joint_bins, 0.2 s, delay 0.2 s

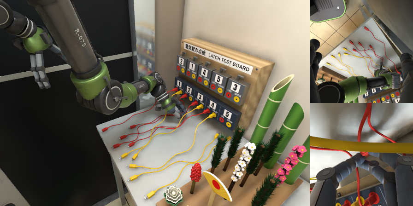R joints 30 9 69 -42 -89 0, 424 -588 821, 20 -71 -68, 95 -4 32, 0, tips 0 -3 144, 12 18 146, -12 1 145. L joints -60 -2 140 -25 -94 -144, 309 -92 1113, 8 -21 -97, 96 -26 13, 126, tips 0 75 145, 12 -74 147, -12 -74 147. Torso joints 727. Base. Camera -282 -404 1370, 83 -4 -56, -5 -100 0

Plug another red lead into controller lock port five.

122 113 160 128 115 118 1 128 132 124 128 124 125 128 124 125 128 128 128 128 128 128 255 128 128 128 128 128 128 128 128 128 128 128 128 128
